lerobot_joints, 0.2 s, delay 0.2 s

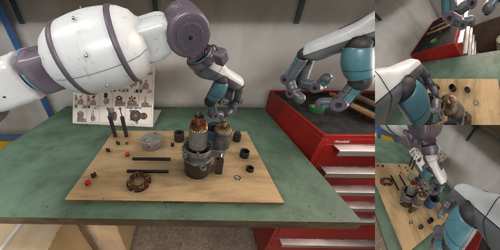R joints 4 110 58 127 106 -65 23, 570 -239 297, 0 0 -100, 84 54 0, 7, tips 24 39 134, 26 78 136, 9 54 93. L joints 130 31 -76 109 83 -71 28, 680 -91 209, 1 0 -100, -61 80 -1, 0, tips 24 -43 133, 27 -71 136, 9 -56 78. Torso joints 324. Base. Camera 257 2 436, 86 2 -52, 2 -100 0
{"right_j1.pos": 4.2, "right_j2.pos": 110.1, "right_j3.pos": 58.4, "right_j4.pos": 126.7, "right_j5.pos": 106.2, "right_j6.pos": -65.2, "right_j7.pos": 23.5, "right_grip.pos": 6, "right_thumb_x.pos": 24.1, "right_thumb_y.pos": 39.0, "right_thumb_z.pos": 133.5, "right_index_x.pos": 26.2, "right_index_y.pos": 77.6, "right_index_z.pos": 135.7, "right_middle_x.pos": 8.8, "right_middle_y.pos": 54.3, "right_middle_z.pos": 92.5, "left_j1.pos": 129.6, "left_j2.pos": 31.0, "left_j3.pos": -76.3, "left_j4.pos": 109.3, "left_j5.pos": 82.8, "left_j6.pos": -70.8, "left_j7.pos": 28.0, "left_grip.pos": 0, "left_thumb_x.pos": 23.9, "left_thumb_y.pos": -43.2, "left_thumb_z.pos": 133.2, "left_index_x.pos": 27.0, "left_index_y.pos": -70.6, "left_index_z.pos": 135.6, "left_middle_x.pos": 8.7, "left_middle_y.pos": -56.0, "left_middle_z.pos": 78.2, "t1.pos": 323.5, "forward.pos": 0.0, "left.pos": 0.0, "turn_left.pos": 0.0}

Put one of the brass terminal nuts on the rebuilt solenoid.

{"right_j1.pos": 4.2, "right_j2.pos": 110.1, "right_j3.pos": 58.4, "right_j4.pos": 126.7, "right_j5.pos": 106.2, "right_j6.pos": -65.2, "right_j7.pos": 23.5, "right_grip.pos": 6, "right_thumb_x.pos": 24.2, "right_thumb_y.pos": 39.0, "right_thumb_z.pos": 133.5, "right_index_x.pos": 26.0, "right_index_y.pos": 77.5, "right_index_z.pos": 135.6, "right_middle_x.pos": 8.8, "right_middle_y.pos": 54.4, "right_middle_z.pos": 92.7, "left_j1.pos": 129.3, "left_j2.pos": 31.1, "left_j3.pos": -76.4, "left_j4.pos": 109.4, "left_j5.pos": 82.5, "left_j6.pos": -70.6, "left_j7.pos": 28.1, "left_grip.pos": 0, "left_thumb_x.pos": 24.4, "left_thumb_y.pos": -48.0, "left_thumb_z.pos": 130.7, "left_index_x.pos": 28.1, "left_index_y.pos": -66.9, "left_index_z.pos": 133.9, "left_middle_x.pos": 8.7, "left_middle_y.pos": -56.0, "left_middle_z.pos": 78.1, "t1.pos": 323.5, "forward.pos": -0.1, "left.pos": 0.0, "turn_left.pos": 0.0}
